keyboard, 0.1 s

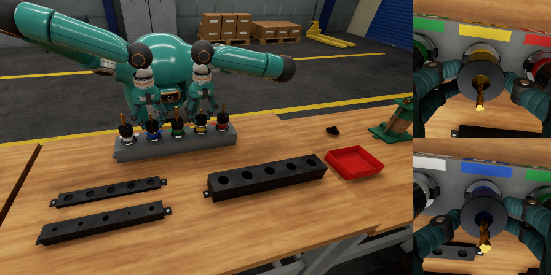R -183 422 589, 0 100 0, 91 0 42, 38, tips 0 -27 145, 12 28 146, -12 27 146. L -7 423 638, 0 100 0, 94 0 34, 37, tips 0 28 145, 12 -27 146, -12 -27 146. Base. Camera 549, 2 63 78, 100 -3 0

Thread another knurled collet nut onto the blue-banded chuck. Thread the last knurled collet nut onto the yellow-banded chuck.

R> f1 x15 thumb 0 -5 3 index 0 4 1 middle 0 4 2 L> f1 x15 thumb 0 5 3 index 0 -4 2 middle 0 -4 2
